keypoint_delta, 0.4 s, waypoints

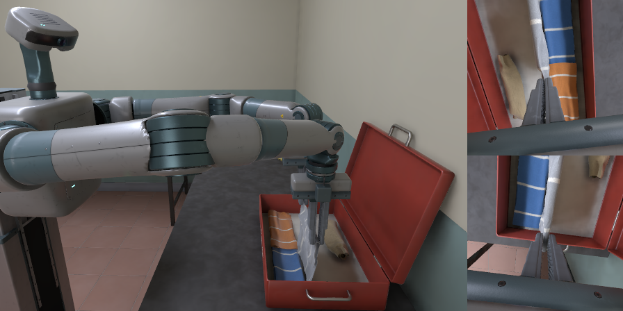R 199 442 682, 2 100 3, 100 -2 -5, 10. L 209 439 887, 2 100 -3, -100 2 5, 3. Base. Camera 625, 0 31 95, 100 1 0

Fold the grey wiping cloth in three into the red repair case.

R518535499523500498514496499 L518534499523501498514499499 B500500500
